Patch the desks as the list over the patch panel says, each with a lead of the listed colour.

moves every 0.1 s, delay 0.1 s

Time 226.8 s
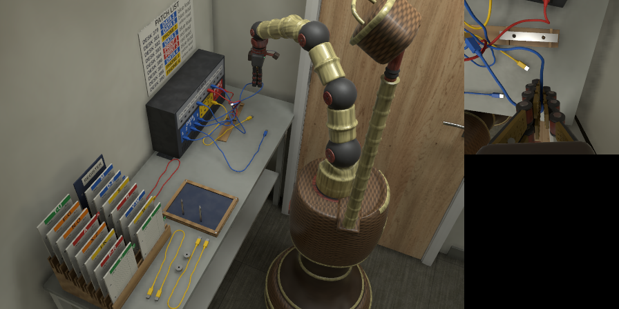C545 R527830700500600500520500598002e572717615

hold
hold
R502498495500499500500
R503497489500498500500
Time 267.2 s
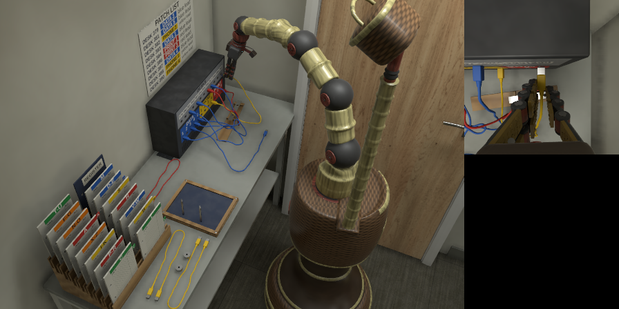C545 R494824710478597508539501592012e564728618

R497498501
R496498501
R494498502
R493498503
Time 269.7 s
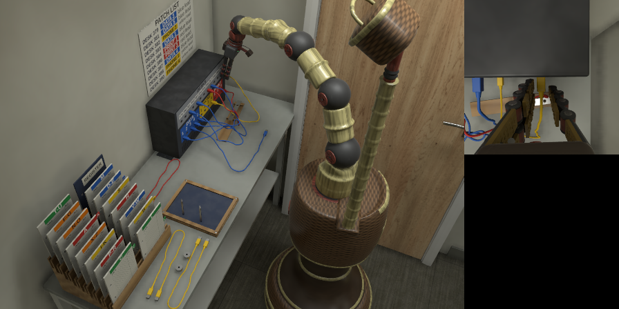C545 R490825712478597508539501592024e561730620

R505489497
R508481493
R512474486500501500500
R512473474500504500500
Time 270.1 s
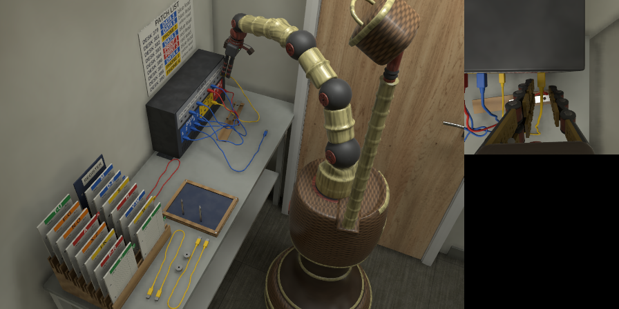C545 R492821711478597508539501592024e563727618

R508478462500507500500
R501486452500509500500
R496493446500510500500
R492497444500511500500
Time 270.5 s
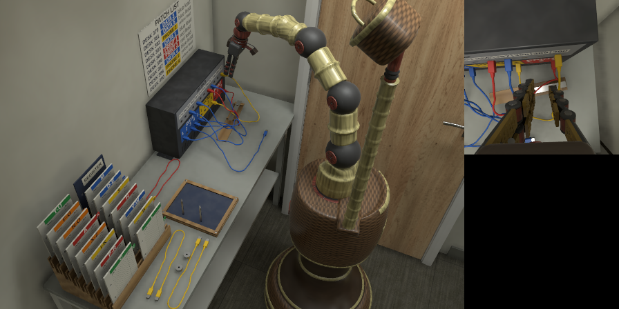C545 R495812696479597511548500588024e569717605

R491498443499512500500
R492498442499512500500
R492498442499511500500
R492498442499511500500
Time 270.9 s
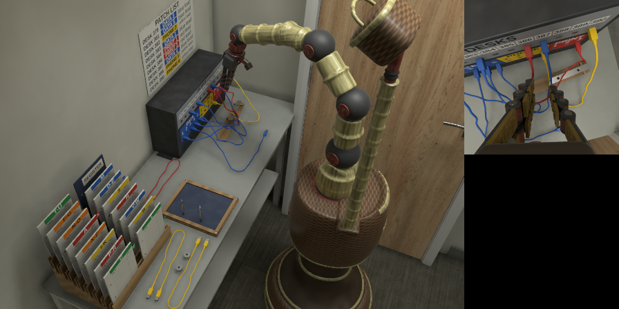C545 R492812671481597515563500578024e573709588

R492499443499511500500
R491498443499512500500
R491499443499512500500
R492499442499511500500
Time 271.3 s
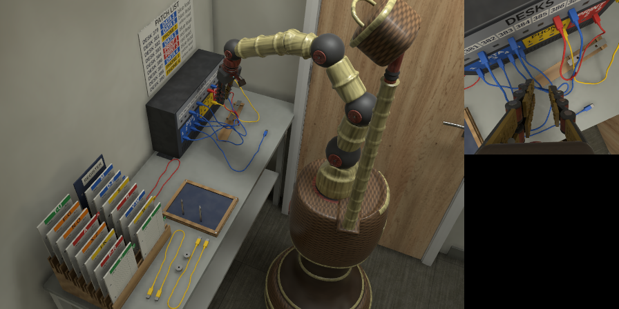C545 R488811646484597519575500566024e578706575

R492499442499511501500
R491498443499512501500
R491498443499512500500
R491499443498512500500
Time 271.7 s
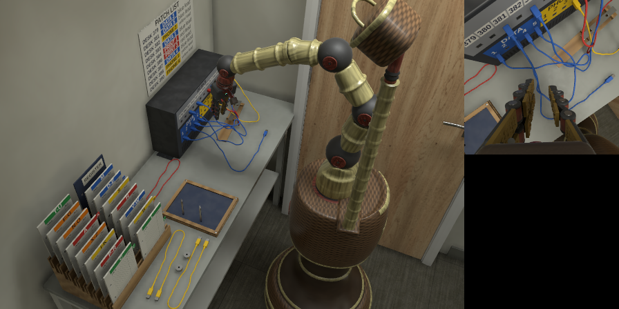C545 R484811621487597522586500551024e582704566

R491499444498512501500
R492500445499511500500
R492502444499511500500
R491507445499511500500
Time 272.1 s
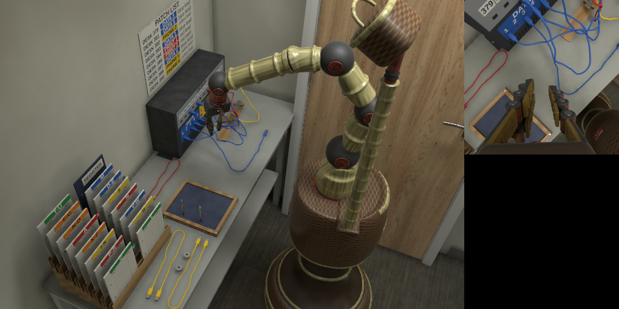C545 R480812596491597524594500535024e582704560

R491511446498512500500
R491514446498512500500
R492516446498511500500
R492517447499511501500
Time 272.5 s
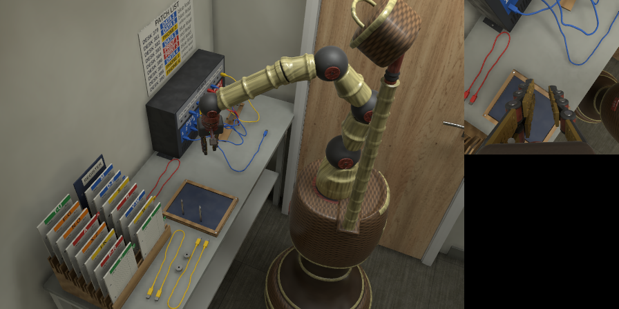C545 R476816572496597525598499518024e575705556

R492516447499511501500
R492516447498511500500
R491517447498511500500
R491517447499511500500
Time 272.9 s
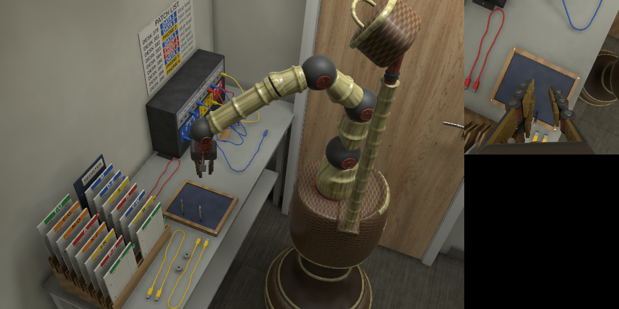C545 R473824548500597526600500501024e565709549

R491517447499511500500
R491516447498511500500
R491516447498511500500
R492516449499511501500
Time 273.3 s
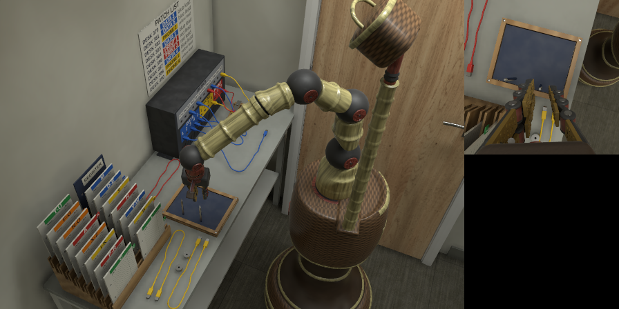C545 R469831527504597526599500487024e554716539

R493515453499510501500
R495511463499508500500
R496507476499506500500
R498503488
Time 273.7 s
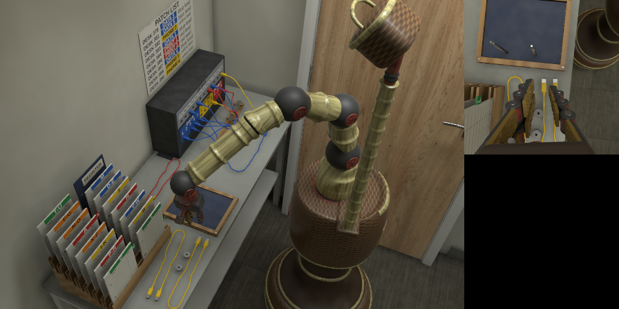C545 R466839504508596525595500470024e545723528

R500500496
R501498500
R501498501499500500500
hold
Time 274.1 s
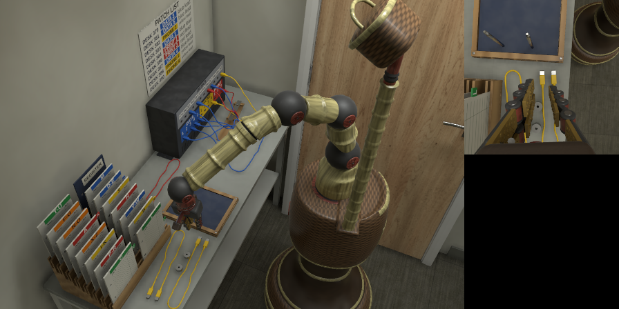C545 R465840500508597524595500468024e544725527

hold
hold
hold
R502498502
R502498503
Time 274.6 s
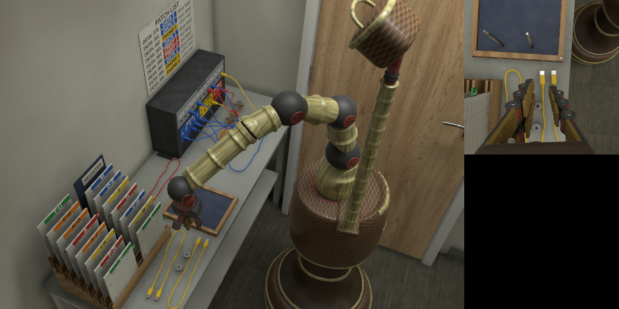C545 R465840500508597524595500468024e543725527

hold
R501498501
hold
R501499500
R501504501
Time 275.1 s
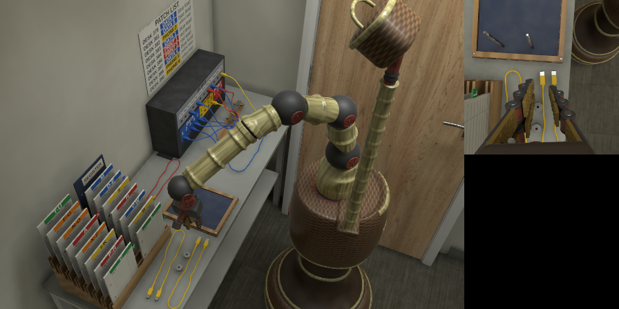C545 R465840501509597524595500468024e544724527

R501512501
R501524501499501499500
R500533500
R501538500499501499500
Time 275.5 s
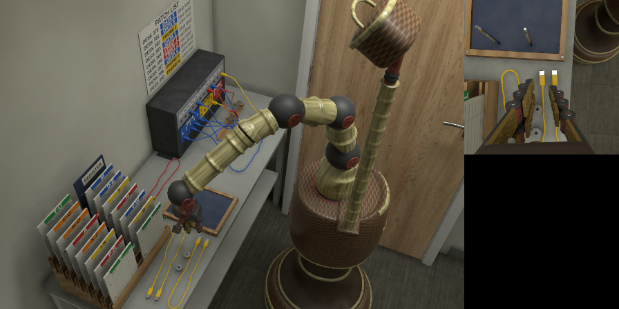C545 R465848501510597523594498467024e541727526

R501536500499500499500
R501531501
R501526501500500500500
R501520500
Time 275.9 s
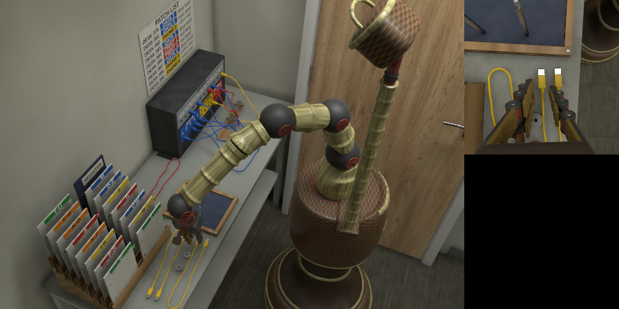C545 R465864501511597523594497467024e535735524

R502514500
R502507501
R502503501
hold
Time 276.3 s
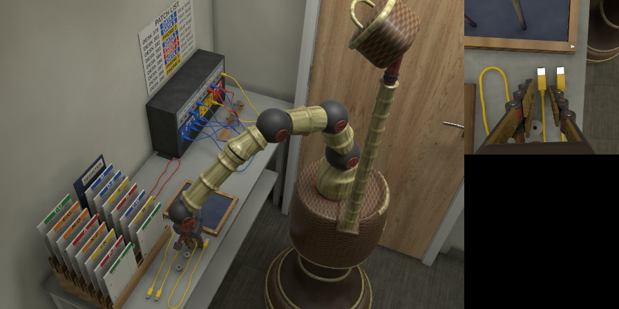C545 R465870501511597523594497467023e533739522

hold
R501501501500500500476
hold
hold
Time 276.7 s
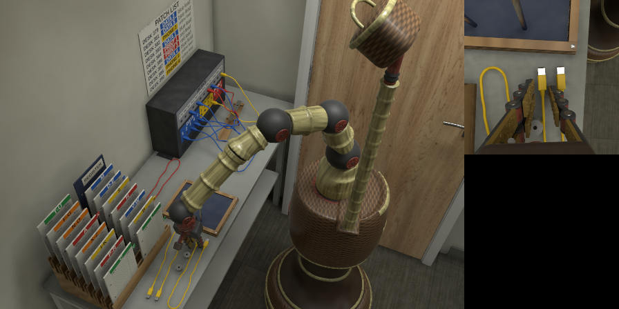C545 R465870501511597523594497467023e533739522

hold
hold
hold
hold
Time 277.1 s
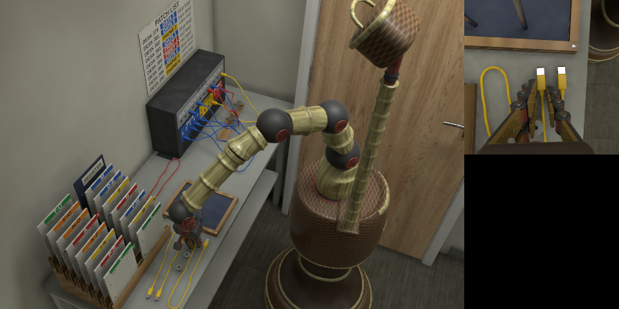C545 R464870501511597523594497467013e533739522

hold
hold
hold
hold
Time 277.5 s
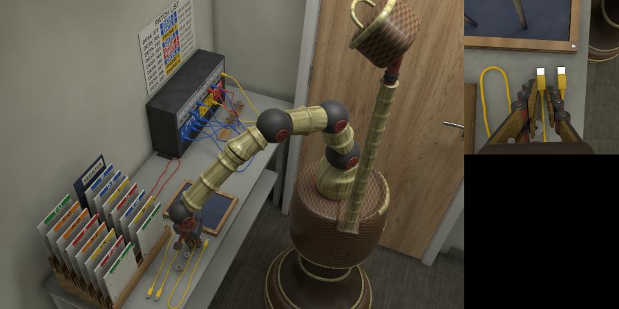C545 R465870501511597523594497467013e533739522

hold
R504495500500500500500
R505489500500500501500
R506476500
